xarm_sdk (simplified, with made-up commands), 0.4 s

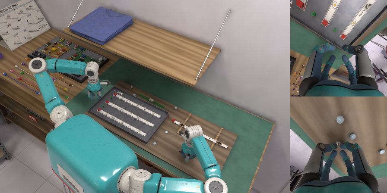R 405 -315 874, 0 0 -100, 41 -91 0, 14, tips 0 -14 123, 14 0 123, 0 14 123, -14 0 123. L 335 334 945, -1 0 -100, 0 -100 0, 29, tips 0 21 123, 21 0 123, 0 -21 123, -21 0 123. Base. Camera -349 -623 2116, 54 45 -71, 66 -75 3
right.set_servo_cartesian([404.8, -314.8, 873.9, -179.9, -0.1, 24.3])
right.set_gripper_position(97)
right.move_thumb(0.0, -14.2, 122.8)
right.move_index(14.2, 0.0, 123.3)
right.move_middle(0.0, 13.7, 122.8)
right.move_ring(-14.1, 0.0, 123.3)
left.set_servo_cartesian([335.0, 333.8, 945.1, -180.0, 0.3, 0.0])
left.set_gripper_position(194)
left.move_thumb(0.0, 21.4, 123.3)
left.move_index(20.8, 0.0, 122.9)
left.move_middle(0.0, -20.8, 122.9)
left.move_ring(-20.8, 0.0, 122.9)
base.move(0.0, 0.0, 0.0)

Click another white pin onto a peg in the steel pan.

right.set_servo_cartesian([404.8, -311.8, 854.4, -179.9, 0.0, 24.2])
right.set_gripper_position(43)
right.move_thumb(0.0, -10.7, 122.8)
right.move_index(9.2, 0.0, 123.3)
right.move_middle(0.0, 9.7, 122.8)
right.move_ring(-9.5, 0.0, 123.3)
left.set_servo_cartesian([335.3, 333.9, 944.8, -180.0, 0.3, 0.0])
left.set_gripper_position(192)
left.move_thumb(0.0, 20.7, 123.2)
left.move_index(20.8, 0.0, 123.4)
left.move_middle(0.0, -20.8, 123.4)
left.move_ring(-20.8, 0.0, 123.4)
